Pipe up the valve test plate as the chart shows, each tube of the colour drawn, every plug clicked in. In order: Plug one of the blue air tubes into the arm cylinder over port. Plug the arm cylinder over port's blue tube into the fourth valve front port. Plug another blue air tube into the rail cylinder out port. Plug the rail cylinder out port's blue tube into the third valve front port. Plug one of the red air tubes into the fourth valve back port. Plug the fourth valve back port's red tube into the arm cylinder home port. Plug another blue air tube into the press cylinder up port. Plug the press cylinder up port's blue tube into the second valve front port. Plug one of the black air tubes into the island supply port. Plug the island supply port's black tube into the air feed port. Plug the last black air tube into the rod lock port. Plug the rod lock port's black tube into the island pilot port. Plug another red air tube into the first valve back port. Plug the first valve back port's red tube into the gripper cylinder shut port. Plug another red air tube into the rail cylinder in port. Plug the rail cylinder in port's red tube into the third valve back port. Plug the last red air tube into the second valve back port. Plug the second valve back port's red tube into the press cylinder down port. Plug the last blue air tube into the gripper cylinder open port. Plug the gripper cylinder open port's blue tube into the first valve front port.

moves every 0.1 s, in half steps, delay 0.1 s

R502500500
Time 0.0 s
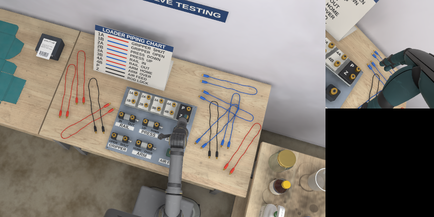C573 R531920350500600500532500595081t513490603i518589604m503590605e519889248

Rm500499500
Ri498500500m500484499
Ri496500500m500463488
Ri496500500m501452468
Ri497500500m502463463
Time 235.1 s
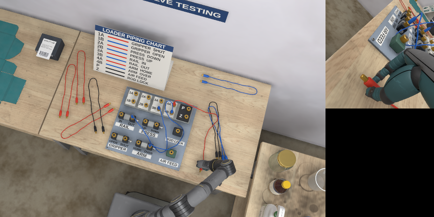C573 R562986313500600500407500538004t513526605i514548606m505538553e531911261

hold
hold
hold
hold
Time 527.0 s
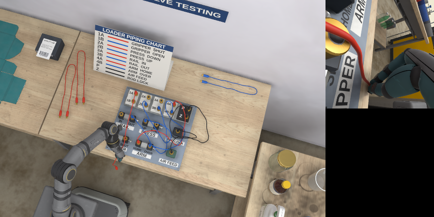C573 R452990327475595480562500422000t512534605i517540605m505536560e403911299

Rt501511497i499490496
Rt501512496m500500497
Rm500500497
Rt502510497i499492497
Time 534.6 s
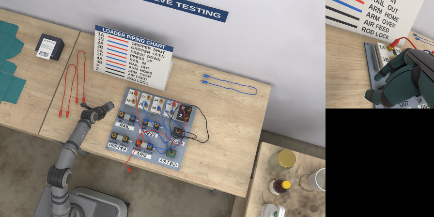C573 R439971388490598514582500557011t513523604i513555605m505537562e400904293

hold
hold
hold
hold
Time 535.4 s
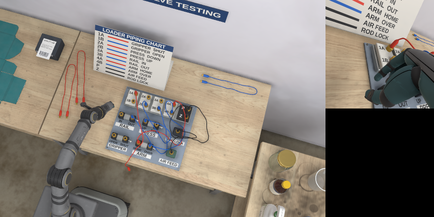C573 R439970388490599514582500557011t513523604i513555605m505537562e400904293

hold
hold
hold
hold
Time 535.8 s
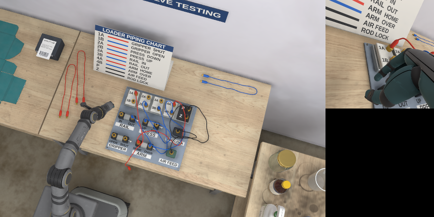C573 R439970388490599514582500557011t513523604i513555605m505537562e400904293

hold
hold
hold
hold
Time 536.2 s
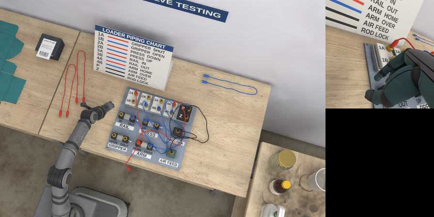C573 R439970388490599514582500557011t513523604i513555605m505537562e400904293

hold
hold
hold
hold
R502474500t500499500i500501500
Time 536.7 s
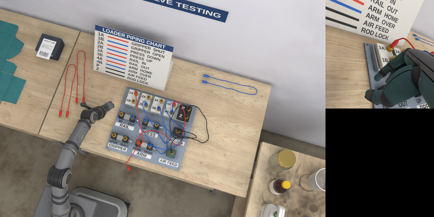C573 R439970388490599514582500557011t513523604i513555605m505537562e400904293

R503448497500502500500
R507418487498510500500
R514410468497524497500
R527428439495542497500
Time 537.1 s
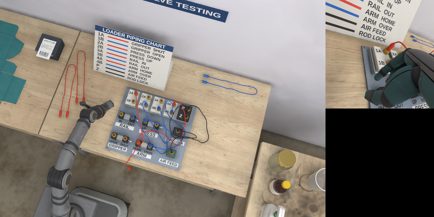C573 R439964388490599514583500556012t513522604i513556605m505537562e400903291

R538458408493558496500
R553484381492566498500
R558496368490568498500
R563500359490566498500
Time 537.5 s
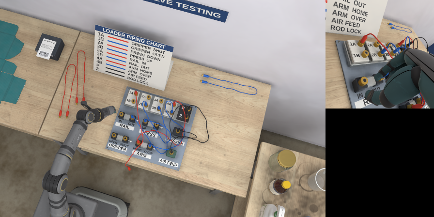C573 R445955376495599513595500532012t513522604i513556605m505537562e397899285

R565500357490566498500
R565500357490566500500
R565502359489566502500
R562502361489568502500
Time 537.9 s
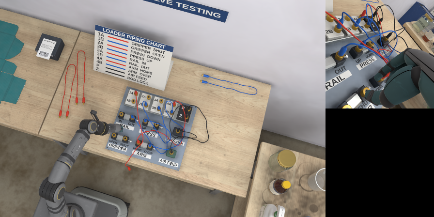C573 R455955353500600509600500496012t513522604i513556605m505537562e396894277

R561510365489568504500
R553534383489570504500
R543564407491566504500
R528594443493550502500
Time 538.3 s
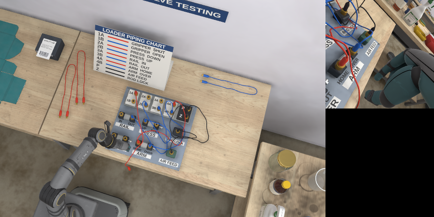C573 R465956332501600504591501459012t513522604i513556605m505537562e398893273

R515608471496530501500
R507600489498514501500
R501582496
R500550498
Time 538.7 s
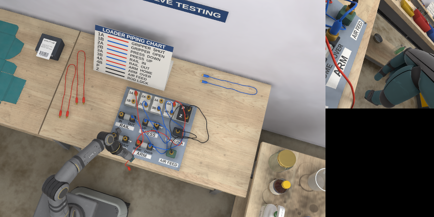C573 R468972324500600500580500440012t513522604i513556605m505537562e399896281

hold
hold
hold
hold
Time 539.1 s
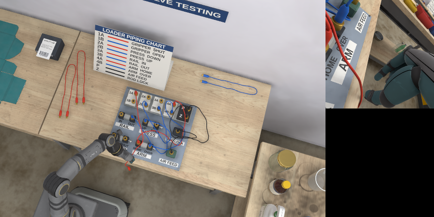C573 R468978324500600500579500439012t513522604i513556605m505537562e399898283

R508498510
R517498523
R525506533
R528514536498500500500
R524520528
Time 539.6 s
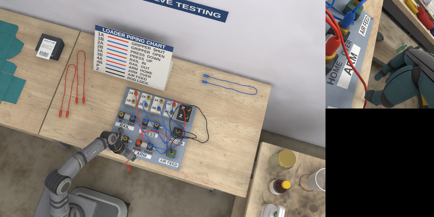C573 R470978327500600500579500439012t513522604i513556605m505537562e400899286

R516520520
hold
hold
hold
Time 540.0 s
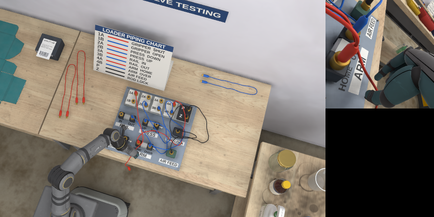C573 R473981330500600499580500439012t513522604i513556605m505537562e402903291

hold
Rt500505500i500495500
hold
Ri500494500
Rt500504500i500494500
Rt500504500i501494500
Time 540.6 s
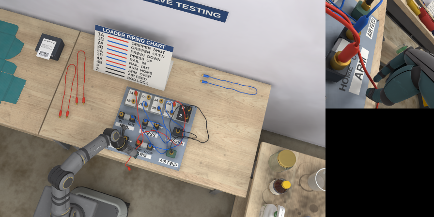C573 R473981331500600500580500439006t513526604i513552606m505537562e402903291

Rt500504500i501494500
Rt500504500i501494499
Rt500504500i501494499
Rt500504500i501494499
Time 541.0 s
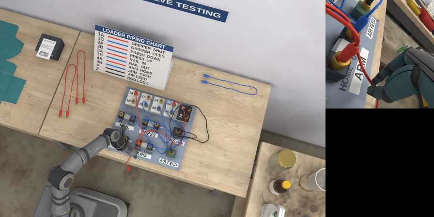C573 R473981330500600500580500439000t513530604i514545606m505537562e402903291

Rt500505500
Rt500503499i500496499
Rt500507497i501491497m500500499
Rt501511496i502487495m500500497
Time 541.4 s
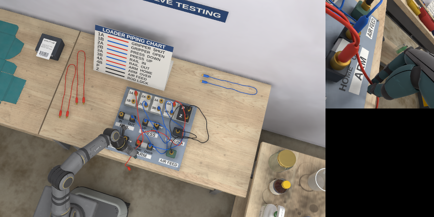C573 R473981331500600500580500439000t513532605i514545606m505537562e402903291

hold
Rm500500497
Rm500500497
hold
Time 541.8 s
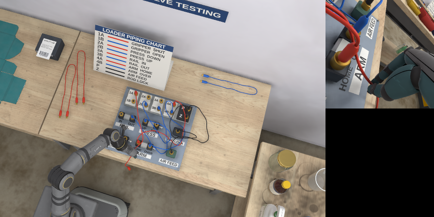C573 R473981330500600500580500439000t513532605i514543606m505537559e402903291

Rm500500497
hold
Rm500500497
R500498500
R502484500m500500498
R501464502502500499500m500501498
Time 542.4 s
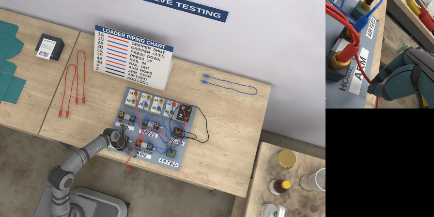C573 R473981330500600500580500439000t513532605i514543606m505537554e402903291

R499440506505500497500
R496424507507500498500
R492410508507500496500
R489402510508500494500
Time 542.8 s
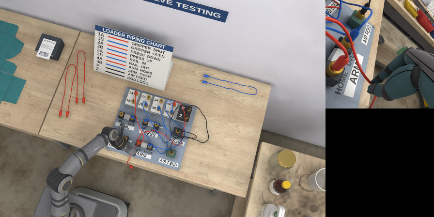C573 R472972331501600502580500439000t513532605i514543606m505538553e401901288

R485396511510500492500
R479396511513500489500
R470398513517500488500
R461402515520500484500
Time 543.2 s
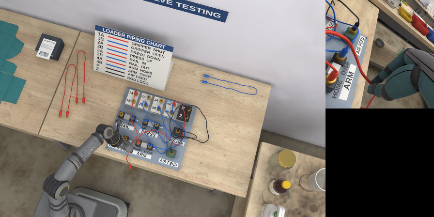C573 R470958333505600507580500439000t513532605i514543606m505538553e399897282

R451408517523502483500
R442416521525502481500
R430428526525502481500
R421440530525500481500
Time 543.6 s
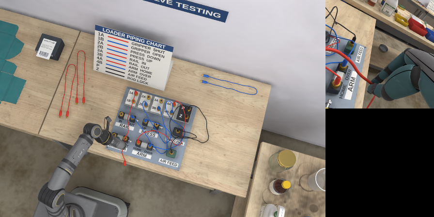C573 R462941337516597521579500439000t513532605i514543606m505538553e397892272

R414454535523500483500
R409466538523502483500
R406476541520502484500
R405482545520502484500
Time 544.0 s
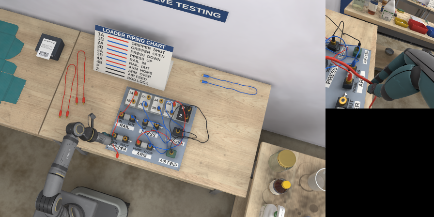C573 R448933343526591533579500439000t513532605i514543606m505538553e395890266

R406488549518502486500
R410490557515502487500
R415494562513500491500
R418496569510500494500
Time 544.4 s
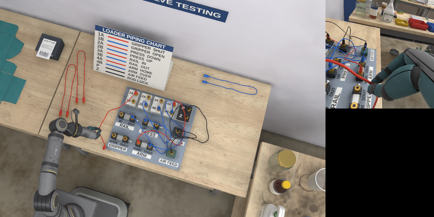C573 R434931351533585541578500438000t513532605i514543606m505538553e392891267

R423498574
R428500579505500497500
R437504584
R442508587
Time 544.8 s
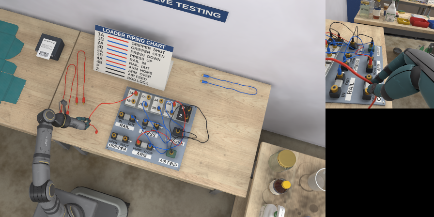C573 R421930363535582544578500437000t513532605i514543606m505538553e386895277

R453512585
R464516582
R477516569
R489516553
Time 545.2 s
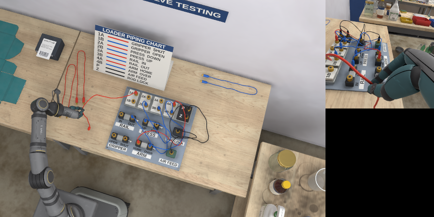C573 R413932376536582545578500437000t513532605i514543606m505538553e381905291

R496510532
hold
hold
hold
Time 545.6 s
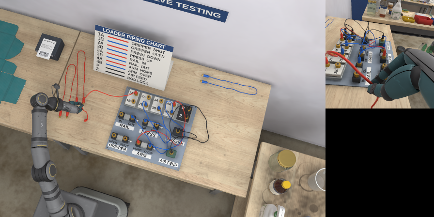C573 R412934382536582545578500438000t513532605i514543606m505538553e381912299

hold
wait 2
R504498499
hold
hold
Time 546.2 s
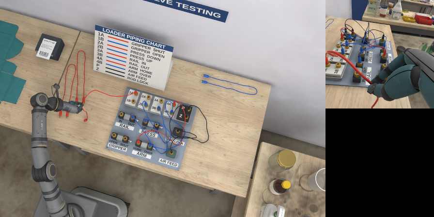C573 R412934382535582545578500438000t513532605i514543606m505538553e381912299

R510510502
R517526508
R526546512
R533562516
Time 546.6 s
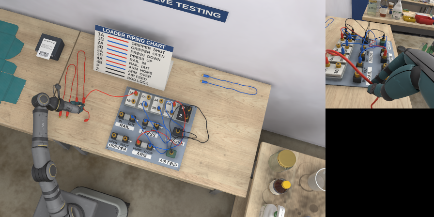C573 R413936382536582545578500438000t513532605i514543606m505538553e381912299

R541574518
R546580521
R550584522
R550584522498500500500
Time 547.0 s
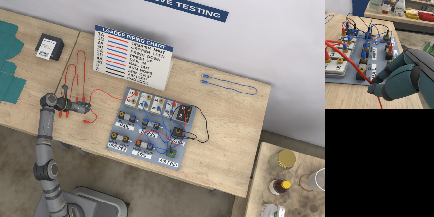C573 R420948386536582545578500438000t513532605i514543606m505538553e382914300

R552584523498500501500
R552582523498500501500
R553582521497500503500
R553582521
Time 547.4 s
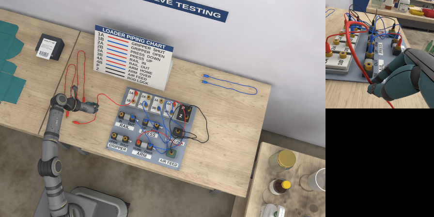C573 R427960389535583544578500438000t513532605i514543606m505538553e385919305

R549578520497500503500
R547570519497500503500
R538558515
R530544511
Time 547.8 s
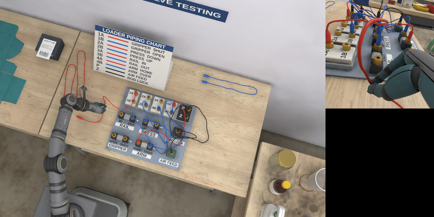C573 R435974393534584542578500437000t513532605i514543606m505538553e389927309

R517526506500500502500t500505498i501495498m500499502
R510512502t499494499i499508500m500500505
Rt500487500i499516500m500498507
R502500499t500486500i499517499m500499507
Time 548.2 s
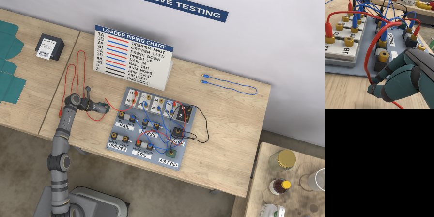C573 R438979394533585542578500437000t513530604i514546605m505537556e391931312

Rm500500503
Rm500500502
Rt500499500i500501500m500500502
R500496498m500500502
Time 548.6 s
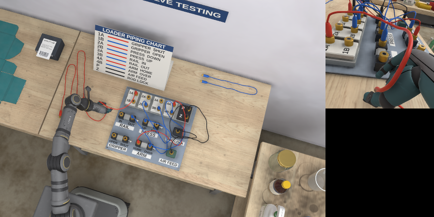C573 R438979394533585542578500437018t513518604i513561605m505536560e391931312

R498484493
R493466488
R485442478
R480424473
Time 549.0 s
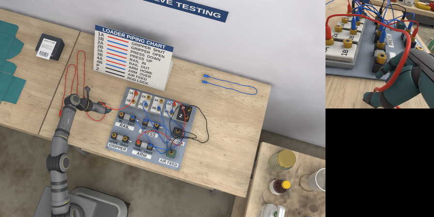C573 R437976393533585542578500437018t513518604i513560605m505536562e391929311

R476412470
R478414470
R485438478
R493466488
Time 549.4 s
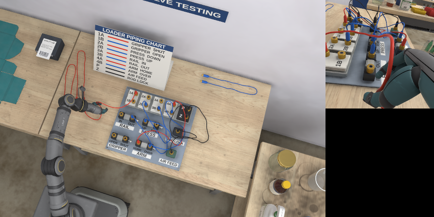C573 R434964389533585542578500438018t513518604i513560605m505536562e388920306

R499488496
hold
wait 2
Rt500497501i500504502m500500504
Rt500488502i501514502m499504519
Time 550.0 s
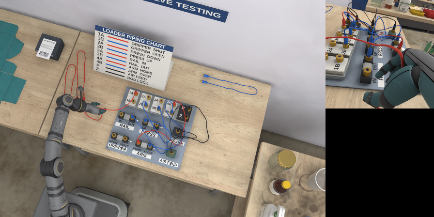C573 R433960387533585542578500437018t513518604i513560605m505536562e387918304

Rt500479501i503522501m498524537
Rt500476498i504523498m498544537
Rt500482497i504516497m499545524
Rm500534508
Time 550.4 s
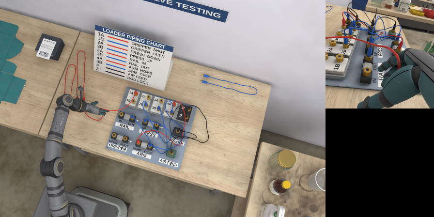C573 R433960387533585542578500437056t513499606i515582606m503555598e387918304

Rm500517501
hold
R500498498498500500500m500503499
R499494498493498504500
